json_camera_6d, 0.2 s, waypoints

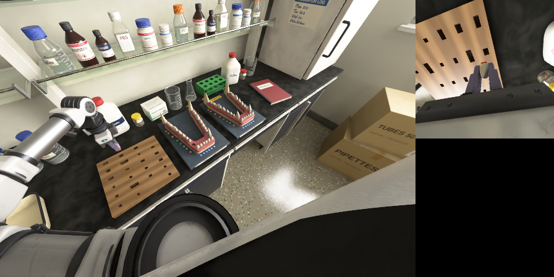R -409 35 619, 0 61 79, -56 -66 51, 16. Base. Camera 611, 0 -61 -79
{"arm": {"position": [-0.409, 0.035, 0.619], "rotation": [-0.831, 0.444, -0.337, -0.557, -0.658, 0.507], "gripper": 0.016}, "base": [0.000, 0.000, 0.000]}

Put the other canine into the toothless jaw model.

{"arm": {"position": [-0.301, 0.017, 0.617], "rotation": [-0.985, 0.137, -0.103, -0.171, -0.782, 0.600], "gripper": 0.012}, "base": [0.000, 0.000, 0.000]}
